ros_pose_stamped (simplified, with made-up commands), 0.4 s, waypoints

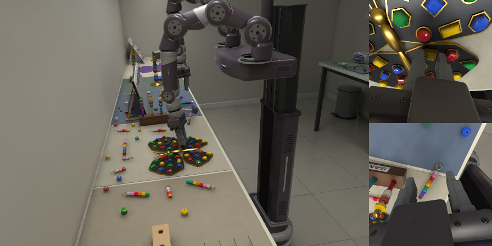R 303 -276 150, -1 0 -100, -90 -43 1, 50. L 358 124 30, -18 8 -98, -41 -91 0, 21. Base. Camera 470 1239 599, -10 -91 -40, -99 14 -6
right_pose: {position: {x: 0.3029, y: -0.2765, z: 0.1501}, orientation: {x: 0.846, y: -0.534, z: -0.003, w: 0.001}}
right_gripper: {position: 0.0497}
left_pose: {position: {x: 0.3580, y: 0.1242, z: 0.0299}, orientation: {x: -0.973, y: 0.209, z: 0.095, w: 0.022}}
left_gripper: {position: 0.0207}
base: {forward: 0.0000, left: 0.0000, turn_left: 0.000}

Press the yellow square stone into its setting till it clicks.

right_pose: {position: {x: 0.3028, y: -0.2765, z: 0.1502}, orientation: {x: 0.846, y: -0.534, z: -0.003, w: 0.001}}
left_pose: {position: {x: 0.3591, y: 0.1319, z: 0.0337}, orientation: {x: -0.978, y: 0.211, z: 0.002, w: -0.001}}
